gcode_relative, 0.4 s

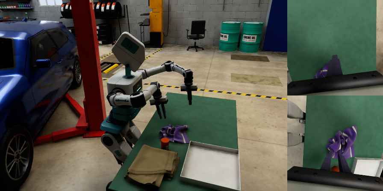R 379 -103 153, 25 0 -97, 97 0 25, 24. L 553 138 178, 14 0 -99, 99 -1 14, 0. Base. Camera 725 -1529 1022, -30 86 -42, 95 32 -3

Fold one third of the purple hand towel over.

T2 G91 G1 X0.5 Y0.5 Z-0.5
M100 (base) 19.5 0.0 0.0
